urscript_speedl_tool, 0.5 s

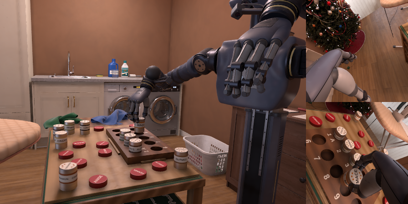R -48 225 942, 0 100 1, -60 0 -80, 36, tips 15 21 124, 24 72 125, 7 72 125, -10 42 57, -21 41 52. L 182 33 421, 0 100 0, 76 0 65, 96, tips 15 12 123, 21 -106 124, 4 -106 125, -13 -107 122, -28 -104 102. Base. Camera 334, 1 16 99, 100 -4 0

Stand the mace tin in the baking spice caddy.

speedl(in_tool([0.068, 0.024, 0.022, 0.00, 0.01, -0.16]), a=5) # right
rq_move(198) # right
set_thumb([0.000, 0.000, 0.000]) # right
set_index([0.000, 0.000, 0.000]) # right
set_middle([0.000, 0.000, 0.000]) # right
set_ring([0.000, 0.002, -0.002]) # right
set_little([0.000, 0.000, 0.000]) # right
speedl(in_tool([0.000, 0.000, 0.000, 0.00, 0.00, 0.00]), a=5) # left
rq_move(0) # left
set_thumb([0.000, 0.000, 0.000]) # left
set_index([0.000, 0.000, 0.000]) # left
set_middle([0.000, 0.000, 0.000]) # left
set_ring([0.000, 0.000, 0.000]) # left
set_little([0.000, 0.000, 0.000]) # left
set_base([0.000, 0.000, 0.000])
